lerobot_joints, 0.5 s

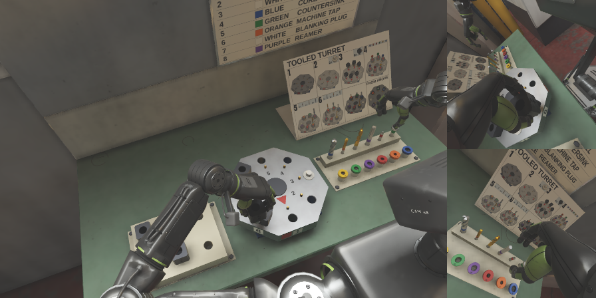R joints 80 77 -64 126 -110 80 -132, 433 -307 200, 0 0 -100, 100 0 0, 48, tips 15 15 124, 24 78 125, 6 78 125, -10 40 66, -22 39 59. L joints 87 73 -74 128 119 -71 -38, 315 190 188, 0 0 -100, 2 100 0, 40, tips 15 -18 124, 23 -73 125, 6 -73 125, -10 -43 56, -22 -41 51. Torso joints 468. Base. Camera -42 339 929, 61 -15 -78, -34 -93 -10
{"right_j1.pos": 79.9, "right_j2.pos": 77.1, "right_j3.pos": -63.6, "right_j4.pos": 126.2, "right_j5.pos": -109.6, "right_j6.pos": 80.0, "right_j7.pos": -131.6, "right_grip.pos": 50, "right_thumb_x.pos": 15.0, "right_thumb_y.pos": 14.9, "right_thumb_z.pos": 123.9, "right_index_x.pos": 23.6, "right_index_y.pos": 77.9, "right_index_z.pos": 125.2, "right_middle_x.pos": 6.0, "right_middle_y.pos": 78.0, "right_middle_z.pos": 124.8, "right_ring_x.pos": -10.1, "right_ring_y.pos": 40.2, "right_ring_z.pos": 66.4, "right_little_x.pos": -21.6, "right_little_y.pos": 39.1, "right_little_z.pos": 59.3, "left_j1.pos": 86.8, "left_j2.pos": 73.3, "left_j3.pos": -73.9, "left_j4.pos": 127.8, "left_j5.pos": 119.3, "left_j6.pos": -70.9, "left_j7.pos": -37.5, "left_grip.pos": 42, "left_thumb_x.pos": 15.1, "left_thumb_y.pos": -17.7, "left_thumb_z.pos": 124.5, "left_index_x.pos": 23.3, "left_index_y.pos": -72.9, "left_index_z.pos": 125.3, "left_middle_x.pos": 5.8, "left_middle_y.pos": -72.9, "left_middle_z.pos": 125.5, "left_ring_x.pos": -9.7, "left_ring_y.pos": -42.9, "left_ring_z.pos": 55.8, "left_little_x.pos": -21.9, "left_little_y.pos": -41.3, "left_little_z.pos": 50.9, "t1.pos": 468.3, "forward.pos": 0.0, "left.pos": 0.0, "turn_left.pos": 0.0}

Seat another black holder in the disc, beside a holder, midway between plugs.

{"right_j1.pos": 80.1, "right_j2.pos": 77.1, "right_j3.pos": -63.4, "right_j4.pos": 126.3, "right_j5.pos": -109.3, "right_j6.pos": 80.3, "right_j7.pos": -131.6, "right_grip.pos": 50, "right_thumb_x.pos": 15.1, "right_thumb_y.pos": 14.8, "right_thumb_z.pos": 123.9, "right_index_x.pos": 23.6, "right_index_y.pos": 78.2, "right_index_z.pos": 124.9, "right_middle_x.pos": 5.9, "right_middle_y.pos": 78.1, "right_middle_z.pos": 124.9, "right_ring_x.pos": -10.1, "right_ring_y.pos": 40.3, "right_ring_z.pos": 66.5, "right_little_x.pos": -20.8, "right_little_y.pos": 38.7, "right_little_z.pos": 59.4, "left_j1.pos": 89.3, "left_j2.pos": 56.1, "left_j3.pos": -79.6, "left_j4.pos": 132.6, "left_j5.pos": 105.7, "left_j6.pos": -61.7, "left_j7.pos": -15.5, "left_grip.pos": 27, "left_thumb_x.pos": 17.2, "left_thumb_y.pos": -46.8, "left_thumb_z.pos": 116.4, "left_index_x.pos": 21.9, "left_index_y.pos": -58.7, "left_index_z.pos": 121.7, "left_middle_x.pos": 5.4, "left_middle_y.pos": -57.4, "left_middle_z.pos": 120.3, "left_ring_x.pos": -9.9, "left_ring_y.pos": -42.3, "left_ring_z.pos": 56.0, "left_little_x.pos": -21.4, "left_little_y.pos": -40.9, "left_little_z.pos": 51.7, "t1.pos": 466.6, "forward.pos": 0.0, "left.pos": 0.0, "turn_left.pos": 0.0}
